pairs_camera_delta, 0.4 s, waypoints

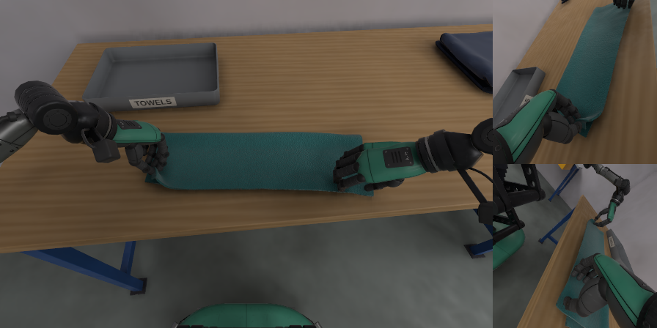R 230 47 490, -5 39 92, -100 -7 -3, 42, tips 15 18 124, 21 75 125, 4 75 125, -13 75 122, -28 78 109. L -202 8 508, -7 67 74, -65 53 -55, 1, tips 16 -40 123, 21 -57 125, 4 -55 124, -12 -52 121, -27 -54 109. Base. Head 0 45. Camera 448, 0 -58 -81

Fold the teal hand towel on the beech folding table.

R: position x=-1 y=+1 z=+3 grip=+1 thumb thumb_x=+0 thumb_y=+1 thumb_z=+0 index index_x=+0 index_y=+0 index_z=+0 middle middle_x=+0 middle_y=+0 middle_z=+0 ring ring_x=+0 ring_y=-2 ring_z=+0 little little_x=+0 little_y=-2 little_z=+0 | L: grip=-1 thumb thumb_x=+1 thumb_y=-9 thumb_z=-3 index index_x=-1 index_y=+6 index_z=-2 middle middle_x=+0 middle_y=+1 middle_z=-1 little little_x=+0 little_y=+0 little_z=+0 | base forward=+0 left=+0 turn_left=+0.0
